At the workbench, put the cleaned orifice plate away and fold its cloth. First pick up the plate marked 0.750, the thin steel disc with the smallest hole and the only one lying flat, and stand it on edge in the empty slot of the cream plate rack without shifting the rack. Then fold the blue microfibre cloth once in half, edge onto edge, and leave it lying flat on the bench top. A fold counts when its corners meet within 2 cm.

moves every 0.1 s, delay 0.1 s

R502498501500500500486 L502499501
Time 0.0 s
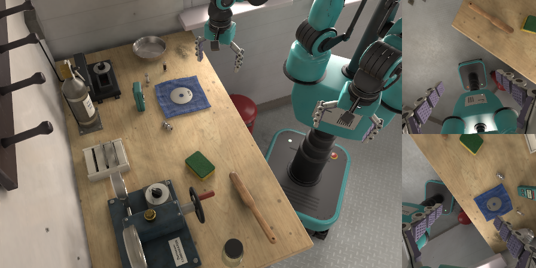C555 R510696454500600500409500540116e605609498 L590688381500600500409500540116e670610450

R500500502502499500500
R496504503505497500500
R490512507511492500500 L501498500
R482521511519487500500 L501498500
R476529514525483499500
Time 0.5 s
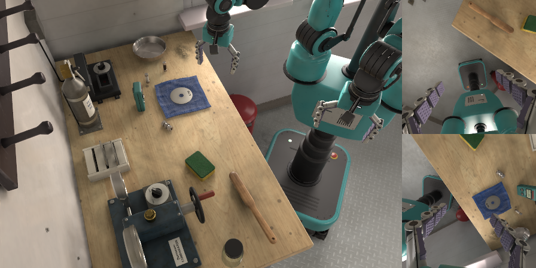C555 R508698456500600507407497536102e602609497 L590688381500600500409500540116e670610450

R472534515529481499500
R470538517531480499500
R469540517532480499500
R469544517532479499500
R468547517532479499500
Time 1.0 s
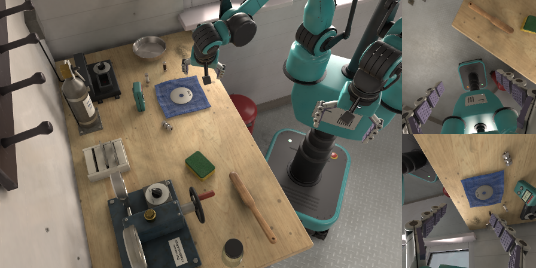C555 R496713462494589545401490507102e582611485 L590688381500600500409500540116e670610451

R469551518531479499500
R469554519530480499500
R471557521528482500500
R474558522525484500500
R479554521520487500500
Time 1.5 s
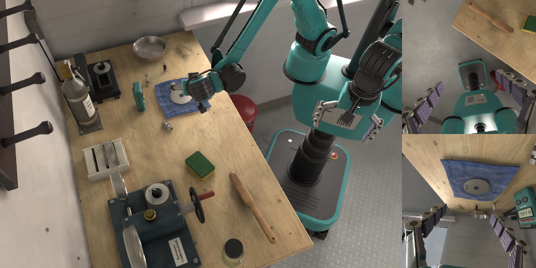C555 R483735469478564573403494476102e558625466 L590688381500600500409500540116e671610451

R485547520515490500500
R490536517510493500500
R494526513
R497515509
R499507505501499500500
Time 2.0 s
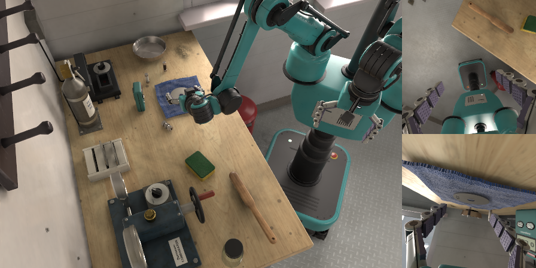C555 R477752475469550581407499464102e542642456 L590688381500600500409500540116e671610451

hold
hold
hold
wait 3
R502496501
hold
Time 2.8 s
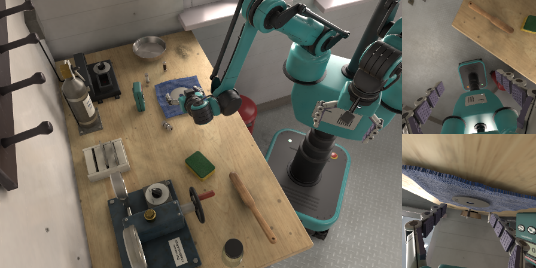C555 R476753476468550581407500464102e541644455 L590688381500600500409500540116e671610451

hold
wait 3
R501500501
R500502501
R499503502
R499504503
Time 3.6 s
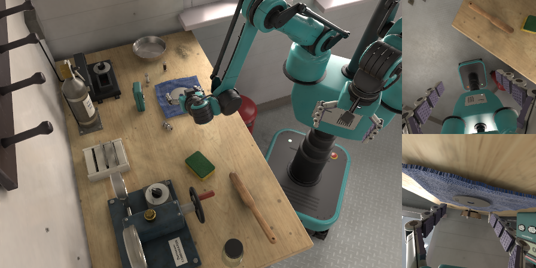C555 R476753476468550581407500464102e541644455 L590688381500600500409500540116e671610451

R500504503
R500504504
R501504504
R501504504
R501504503
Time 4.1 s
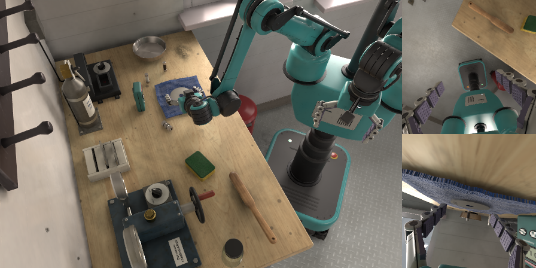C555 R476756478468550581407500464102e539646455 L590688381500600500409500540116e671610451

R500504503
R500504503
R501504504
R501504504
R501504504
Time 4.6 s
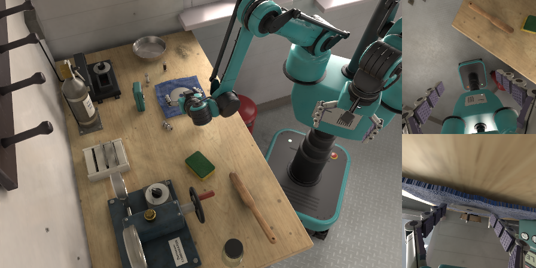C555 R475758479468550581407500464102e538648455 L590688381500600500409500540116e671610451

R501498500
hold
hold
hold
hold
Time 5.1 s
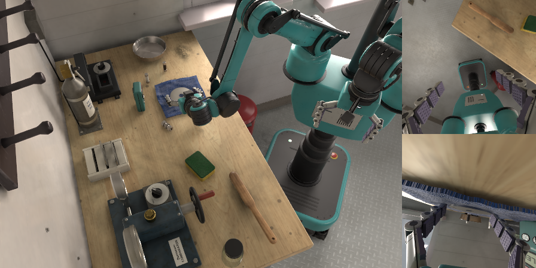C555 R475758479468550581407500464102e538648455 L590688381500600500409500540116e671610451

hold
R501497500500500500469
hold
R501496500
hold
hold
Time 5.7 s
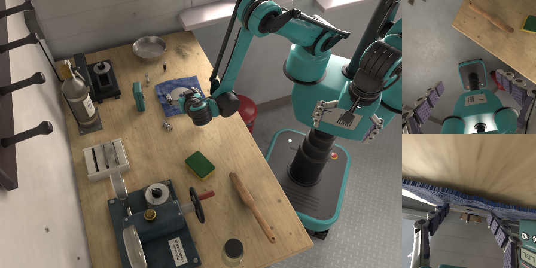C555 R475758479468550581407500464090e538648455 L590688381500600500409500540116e671610451

R500492501498501501500
R500484500496503501500
R498469496492506503500
R496455491488509506500
R492444484484513508500
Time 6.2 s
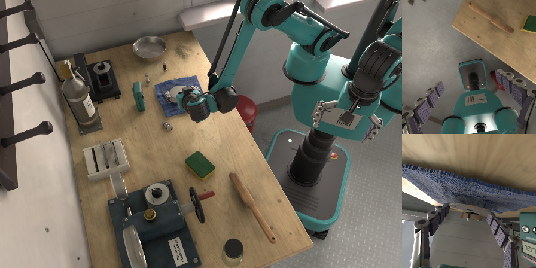C555 R474752478471554579405497468090e540643457 L590688381500600500409500540116e671610451

R489440477480516510500
R485444470477518511500
R482450465476518512500
R480457462476519512500
R478462459476519512500
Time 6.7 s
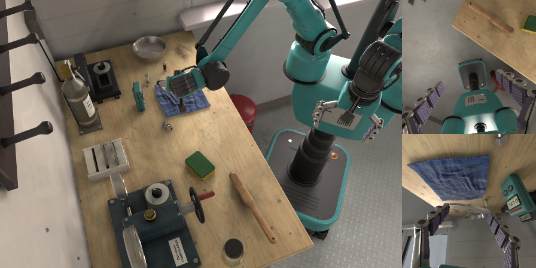C555 R469732467480572566403478494090e552628467 L590688381500600500409500540116e671610451

R476467457475519512500
R474472455475519512500
R472477454475519512500
R470481452475519512500
R468484451475519512500
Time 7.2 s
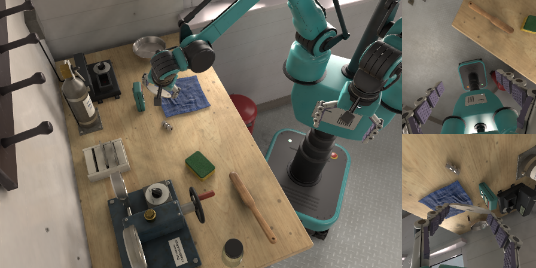C555 R459720450483588544410468529090e555625470 L590688381500600500409500540116e671610451

R466487450475519512500
R464490449474519512500
R461493448474519512500
R458495448474519512500
R455498448475519513500
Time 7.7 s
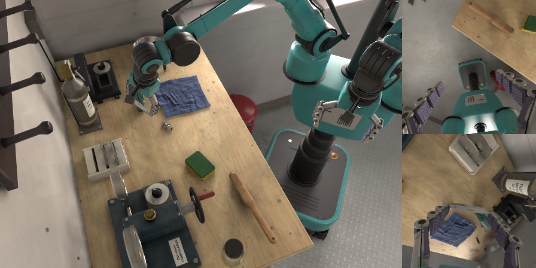C555 R445717429477596518427471562090e551628468 L590688381500600500409500540116e671610451

R452501448475519513500
R448504448474519513500
R444507451475518512500
R442509454476517511500
R445510462480515510500
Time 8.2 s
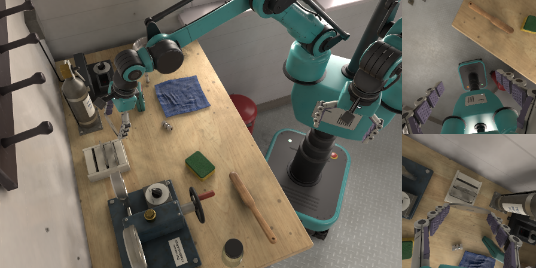C555 R425718409464593494450487586090e541638464 L590688381500600500409500540116e671610451

R452510470484512509500
R464508479488508507500
R476506487492505505500
R487503493
hold
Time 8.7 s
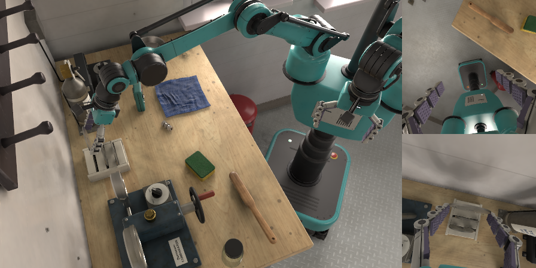C555 R409722399455588483463499593090e532652460 L590688381500600500409500540116e671610451

hold
hold
hold
R501504503
R500511505
R500521506
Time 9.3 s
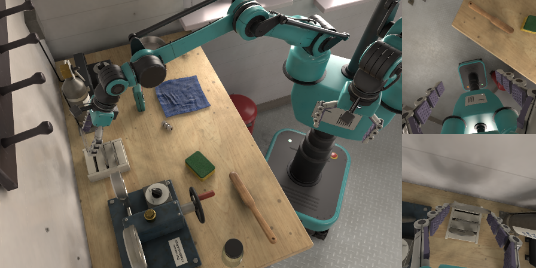C555 R407723398454587482464500593090e531654459 L590688381500600500409500540116e671610451

R500529506
R501533504
R501531503
R502524502
R502515502
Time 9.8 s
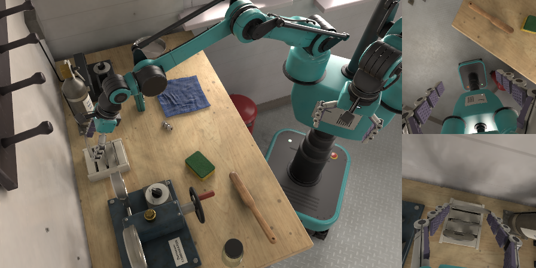C555 R407735399453587482463500593090e529656459 L590688381500600500409500540116e671610451

R502507502
hold
hold
R501498500
hold
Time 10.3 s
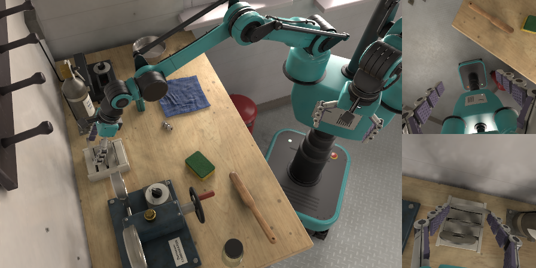C555 R407740400454587482464500593090e528658459 L590688381500600500409500540116e671610451

hold
hold
R502498500
R502500500
R502502500
R502504500
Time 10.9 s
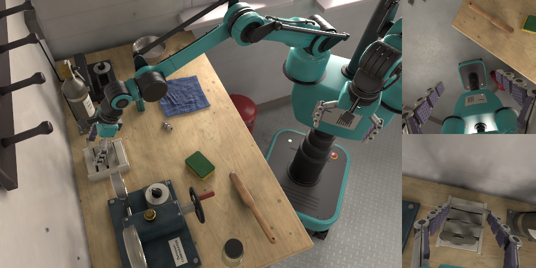C555 R407740399454587482464500593090e528658459 L590688381500600500409500540116e671610451

R501504500
R501505500
R501505500
R502505501
R502504501
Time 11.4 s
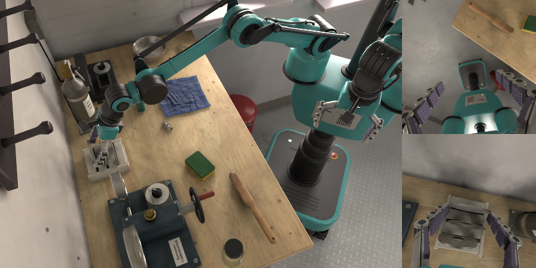C555 R407743399454587482464500593090e528660458 L590688381500600500409500540116e671610451

R502504501
R502505501
R501505500
R501505500
R501505500
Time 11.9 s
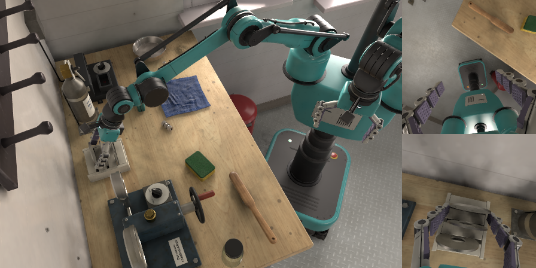C555 R407746399454587482464500593090e527661458 L590688381500600500409500540116e671610451

R502505501
R502504501
R502504501
R502497501
hold
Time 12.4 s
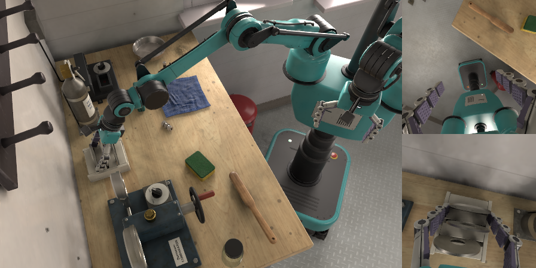C555 R407749399453587482464500593090e527662458 L590688381500600500409500540116e671610451

R501497500
hold
hold
hold
R501497501500500500516 L500498502500501500460
L499499504500503500460
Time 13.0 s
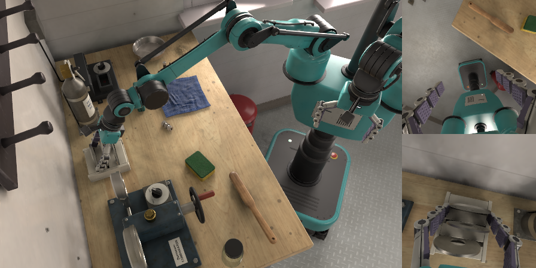C555 R407749399454587482464500593090e527662458 L590688381500600500409500540116e671610451

R503492501 L495499507500507500460
R505486502 L491499511500511500500
R509473503 L486500516500516500460
R513460505 L481501521500520500460
R521448512501496500500 L474503527500524501460
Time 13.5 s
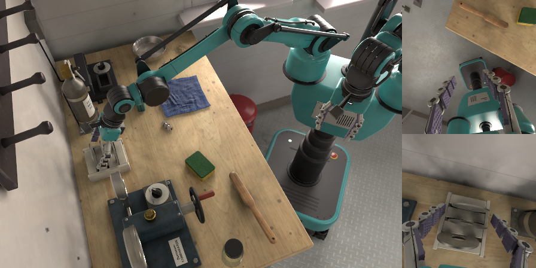C555 R408744400454587482464500593106e528660458 L586689385501600500415501552063e670610451

R531441520503491499500 L468505532500528501467
R541444534505484497500 L462508538500532501500
R548451547507479496500 L457510542500535500500
R552461557508475496500 L453513546500537500500
R554469562509473496500 L450516548501537500500
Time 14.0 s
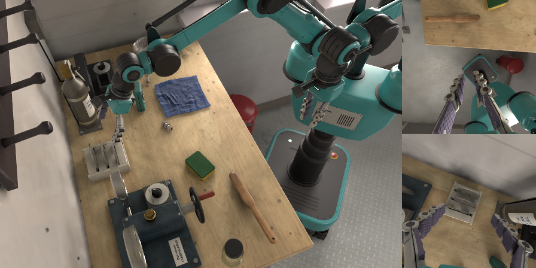C555 R421723411459589479448496585106e539639466 L572692398501600500443501582022e665611450

R555477566510472495500 L449518549501537501500
R555482568511471495500 L448521549501537501500
R555487570511471494500 L447523551500537501500
R555491571511470494500 L446525552500537501500
R554496572510470494500 L446527553501537501500
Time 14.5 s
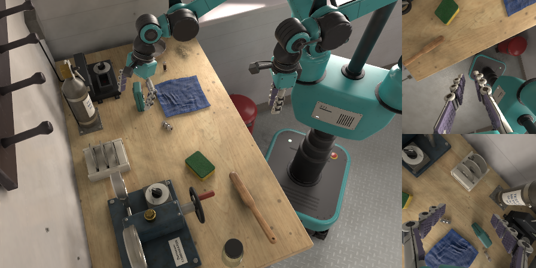C555 R442715438473594479419490558106e554623480 L550700417501600500492501600022e651614449

R554500572510470494500 L446530552501537501500
R553505572511471494500 L447532552501537501500
R553510572511471495500 L447534552500536501500
R552515572511471495500 L449537551500536501500
R551521571511472495500 L450539551500536501500
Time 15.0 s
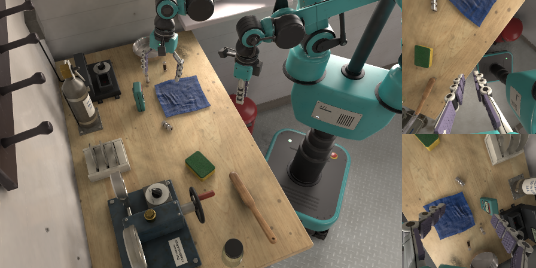C555 R462717467486598484402490520106e567615490 L527713437501600500542500591022e632624452

R549528569511472494500 L453543550501536501500
R547535566510474494500 L455546549501535500500
R543544561509476495500 L459549546500535500500
R539551553508478495500 L463551543500533501500
R531552542507483496500 L472549537500530501500
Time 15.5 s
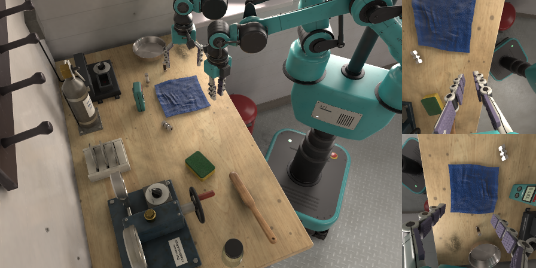C555 R480731493496600494402495483106e571613495 L508732457501600500580499560022e613640458

R524548531506487497500 L480545529501525501500
R516538520504492498500 L488535520501519501500
R510527512503495499500 L494524513501512501500
R506515506 L498512508500507501500
hold
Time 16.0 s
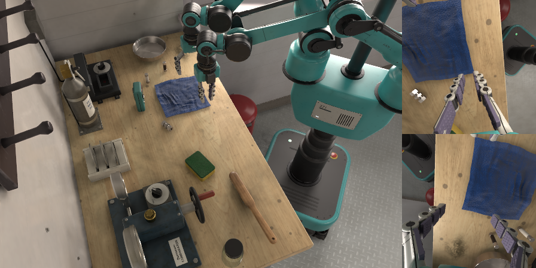C555 R487748503500600499405499468106e562617498 L501748466500600500594500534022e603654462

hold
L501499500500500500500
hold
hold
R501502500500500500460 L501501502
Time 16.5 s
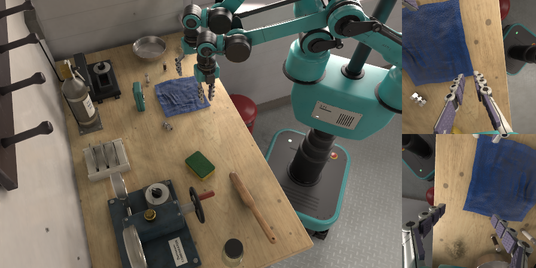C555 R488749503500600500405500467106e561618498 L501749467500600500594500533022e603655463

R501505500500500500460 L501505503
R502511499500499500460 L501511505
R501515499500499500460 L500515504
R502515499499500500460 L500515503
R501512500499500500460 L501513502
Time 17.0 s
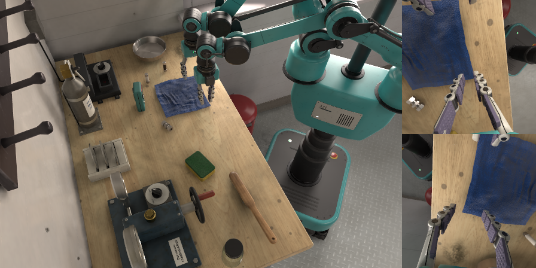C555 R488753503500600500406500467066e558619498 L500753468500600500594500533022e602657463

R502509501500500500460 L501509501
R502506501500500500471 L502506501
R501504500 L501505501
R501502500
L501502500
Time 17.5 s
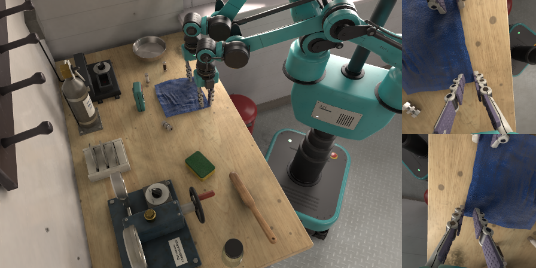C555 R488757503500600500406500467021e554621498 L500757468500600500594500533022e601659463

hold
hold
R500501500500500500490 L500502500500499500490
R499502500500500500490 L499502500500499500490
R498502499500500500490 L498502500500500500490
R498502499500500500494 L499502500500500500494
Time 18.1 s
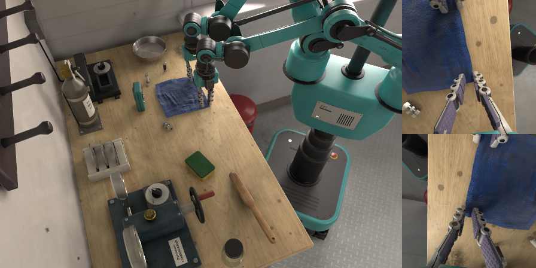C555 R488757503500600500406500467016e554621499 L500757468500600500594500533019e601660463

R498502500500500500494 L499501500500500500494
L499501500500500500494
hold
hold
hold
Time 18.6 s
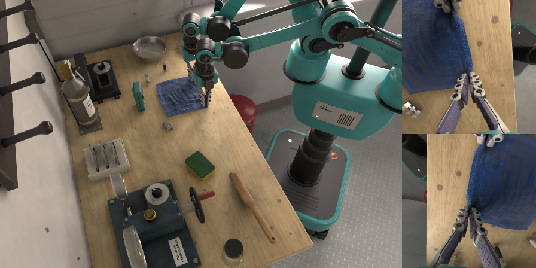C555 R487757503500600500406500467004e553622498 L500757468500600500594500533004e600661463

hold
R499497500 L500497499
R498492500 L498491499500500501500
R494482499 L495481498499500503500
R491471497 L493472497498500506500
R486465495 L488466495497500508500
R481465494 L482466494496500511500
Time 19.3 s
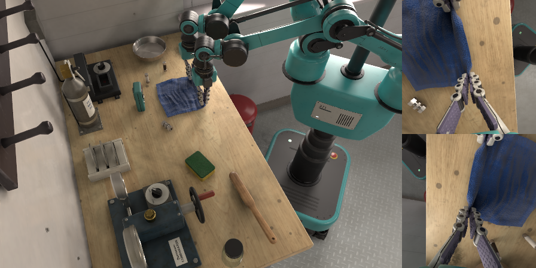C555 R485753502501600500406500467004e556620498 L498753467498600499594502533004e601658463

R473471492 L473471491496500513500
R467479490 L467478490495500515500
R463489488 L464488488495500515500
R462498488 L463497488495500515500
R463508489 L464507488496500513500
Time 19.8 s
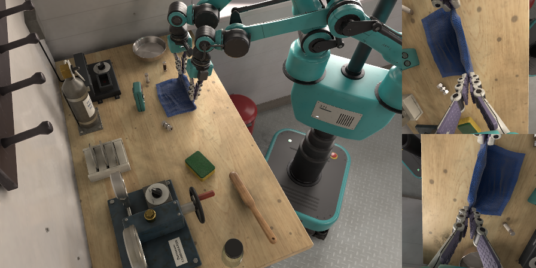C555 R474743499501600500406501467004e557620496 L487743464481598493592520533004e603655463

R466515490 L467515489496500511500
R472520491 L473521490497500509500
R478522493 L479522493
R486519495 L486519495499500504500
R491513497 L492513497
